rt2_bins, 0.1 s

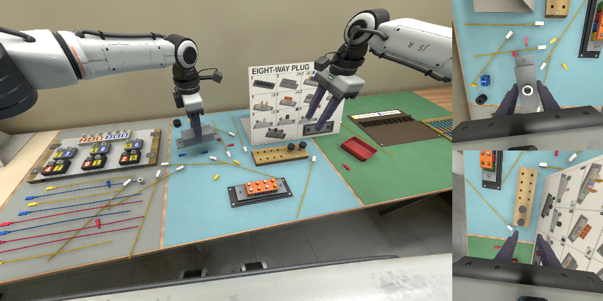R 540 -360 146, 0 0 -100, 100 8 0, 50. L 561 58 106, 1 1 -100, -97 -25 -1, 49. Base. Head -6 50. Camera 147 -8 485, 64 -6 -76, -10 -100 0

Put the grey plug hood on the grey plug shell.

0 128 128 128 128 128 128 155 114 114 129 127 128 124 178 128 128 128 128 128
